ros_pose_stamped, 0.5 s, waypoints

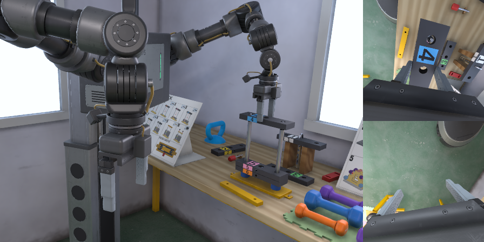R 355 -550 1015, 0 0 -100, 0 100 0, 110. L 525 152 1029, 1 2 -100, 46 89 2, 56. Base. Camera 657 -1067 1308, -34 91 -25, 93 36 3
right_pose: {position: {x: 0.3546, y: -0.5498, z: 1.0147}, orientation: {x: 0.000, y: -1.000, z: 0.000, w: 0.001}}
right_gripper: {position: 0.1100}
left_pose: {position: {x: 0.5251, y: 0.1521, z: 1.0292}, orientation: {x: 0.236, y: 0.972, z: 0.010, w: 0.005}}
left_gripper: {position: 0.0560}
base: {forward: 0.0000, left: 0.0000, turn_left: 0.000}

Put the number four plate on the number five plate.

right_pose: {position: {x: 0.3533, y: -0.5501, z: 1.0151}, orientation: {x: 0.000, y: -1.000, z: 0.000, w: 0.000}}
left_pose: {position: {x: 0.5234, y: 0.1530, z: 0.9154}, orientation: {x: 0.241, y: 0.970, z: 0.032, w: 0.011}}
left_gripper: {position: 0.0472}
